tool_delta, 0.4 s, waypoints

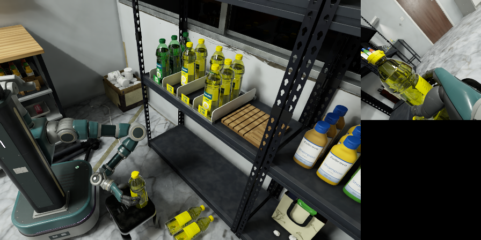R -209 1027 655, 97 15 20, 20 0 -98, 64, tips 14 8 125, 20 87 126, 4 88 125, -13 89 122, -27 86 109. Base. Camera 1360, 1 64 77, 100 -1 0

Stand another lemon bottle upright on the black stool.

R490491502500497500486t506538492i501483499m501490499r501494500l500500500 B500500500
